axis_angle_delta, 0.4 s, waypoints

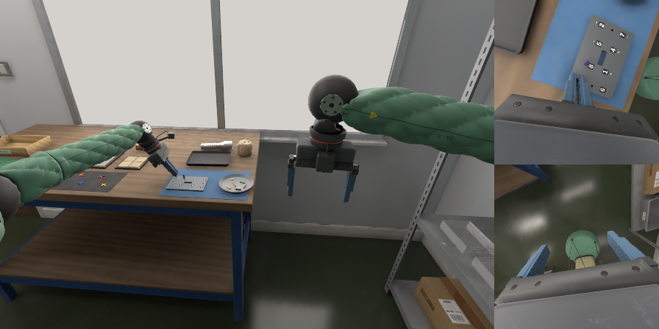R 639 -48 230, 0 0 -100, 0 -100 0, 110. L 981 486 31, 12 -49 -86, -97 -25 1, 4. Camera 154 21 551, 87 17 -47, 19 -98 0

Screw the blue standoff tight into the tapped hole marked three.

right position: 0.0 0.0 0.0; rotation: -0.11 0.65 -0.75 0.1
left position: 0.2 0.0 -0.1; rotation: 0.00 0.00 -1.00 35.6; gripper: 0.0
